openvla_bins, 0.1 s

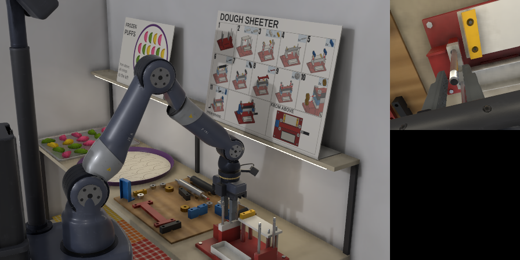R 106 266 1677, 0 95 30, 61 24 -76, 25. Base. Camera 1669, 0 -95 -31

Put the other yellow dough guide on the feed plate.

118 123 138 128 114 124 58 128 128 128
